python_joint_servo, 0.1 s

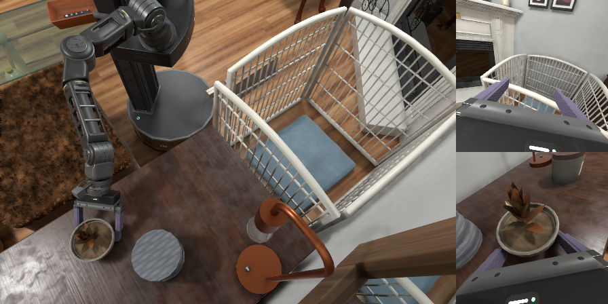R joints -54 -66 -95 68 66 -40 52, 71 -968 19, 1 -75 -66, -100 -2 0, 110. L joints -8 -12 -25 142 105 27 28, 522 209 219, 85 -40 -33, -44 -90 -6, 110. Torso joints 537. Camera 441 -1070 928, -1 44 -90, 99 13 6
right.servo_j([-0.934, -1.146, -1.656, 1.188, 1.155, -0.693, 0.915])
right.gripper.move(0.110)
left.servo_j([-0.144, -0.217, -0.435, 2.482, 1.830, 0.477, 0.487])
left.gripper.move(0.110)
torso.move(0.537)

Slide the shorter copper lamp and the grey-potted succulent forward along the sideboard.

right.servo_j([-0.886, -1.131, -1.648, 1.276, 1.117, -0.705, 0.982])
left.servo_j([-0.143, -0.217, -0.436, 2.482, 1.828, 0.479, 0.488])
